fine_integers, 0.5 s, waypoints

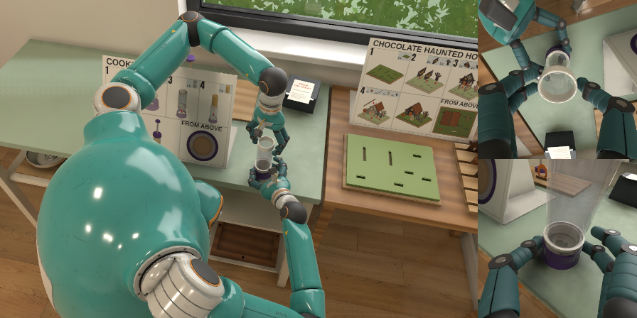R 402 128 26, 12 94 -33, 98 -7 16, 57, tips 0 -28 147, 12 54 146, -12 40 147. L 411 136 133, 0 -1 -100, -56 83 -1, 52, tips 0 35 146, 12 -34 146, -12 -34 146. Base. Camera 6 -465 954, 29 55 -78, 90 -44 3
40163,12842,2621,-14614,-15310,-12085,5733,0,-2755,14708,1152,5408,14648,-1152,3968,14727,41148,13609,13265,-9166,30027,-133,5230,0,3506,14552,1151,-3442,14641,-1152,-3425,14649,0,0,0

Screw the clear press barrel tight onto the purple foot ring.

40180,12823,2638,-14612,-15311,-12094,4283,0,-1228,14307,1151,5374,14629,-1152,1623,14316,41149,13616,13348,-21662,22762,-137,5506,0,3710,14551,1151,-3543,14643,-1152,-3524,14651,-17,-2,1
